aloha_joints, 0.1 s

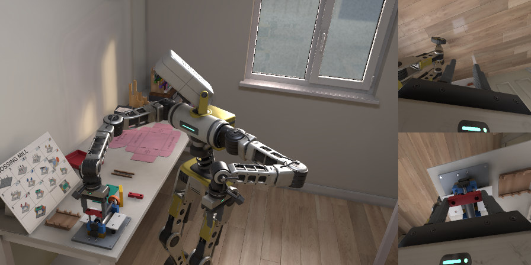R joints 89 7 -101 51 96 -81 13, 568 -57 139, 0 0 -100, 51 -86 0, 73. L joints 75 87 -67 122 95 -97 -55, 330 370 229, 0 -2 -100, 100 0 0, 40. Torso joints 445. Base. Camera 1121 989 1072, -66 -61 -44, -70 72 6
[1.317, 1.520, -1.170, 2.121, 1.651, -1.696, -0.964, 0.37, 1.556, 0.125, -1.762, 0.891, 1.684, -1.408, 0.225, 0.66, 0.445, 0.000, 0.000, 0.000]

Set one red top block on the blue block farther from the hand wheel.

[1.317, 1.520, -1.170, 2.121, 1.651, -1.696, -0.964, 0.37, 1.545, 0.131, -1.762, 0.897, 1.675, -1.390, 0.234, 0.56, 0.445, 0.000, 0.000, 0.000]
